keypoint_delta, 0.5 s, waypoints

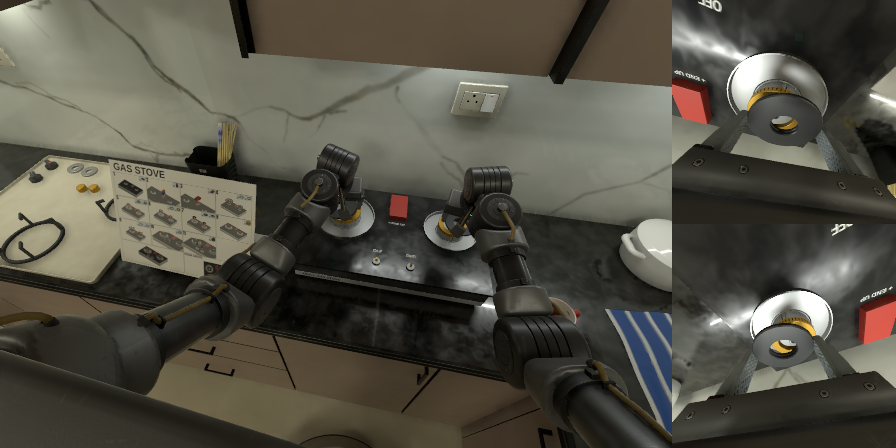R 330 608 527, 14 93 33, -92 0 40, 77. L 11 608 595, 3 93 36, -100 0 9, 94. Base. Camera 770, 0 76 65, 100 0 0

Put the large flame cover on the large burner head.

R497511529494501498504501496 L518510522504501495494501499 B500500500
